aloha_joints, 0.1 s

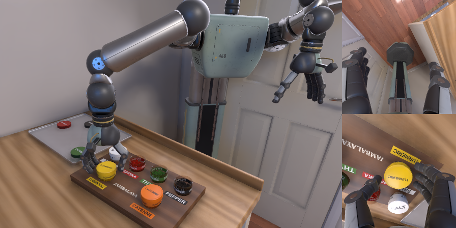R joints 105 6 117 92 60 13 -81, 457 -557 64, 0 -1 -100, -29 -96 1, 72, tips 0 -47 145, 23 40 147, 0 43 146, -23 38 147. L joints 127 19 -108 105 -75 32 -95, 482 56 275, 0 0 -100, 0 -100 0, 126, tips 0 76 145, 23 -74 147, 0 -74 147, -23 -74 147. Torso joints 792. Base. Camera 1079 -522 502, -89 23 -39, 23 97 5
[2.208, 0.324, -1.893, 1.834, -1.311, 0.551, -1.659, 1.00, 0.000, 0.076, 0.145, 0.023, -0.074, 0.147, 0.000, -0.074, 0.147, -0.023, -0.074, 0.147, 1.824, 0.100, 2.041, 1.601, 1.055, 0.234, -1.413, 0.57, 0.000, -0.047, 0.145, 0.023, 0.040, 0.147, 0.000, 0.043, 0.146, -0.023, 0.038, 0.147, 0.792, 0.000, 0.000, 0.000]

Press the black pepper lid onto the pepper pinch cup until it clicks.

[2.208, 0.325, -1.893, 1.835, -1.311, 0.551, -1.658, 1.00, 0.000, 0.076, 0.145, 0.023, -0.074, 0.147, 0.000, -0.074, 0.147, -0.023, -0.074, 0.147, 1.837, 0.096, 2.029, 1.610, 1.065, 0.242, -1.418, 0.60, 0.000, -0.048, 0.145, 0.023, 0.045, 0.146, 0.000, 0.045, 0.146, -0.023, 0.045, 0.146, 0.792, 0.000, 0.000, 0.001]
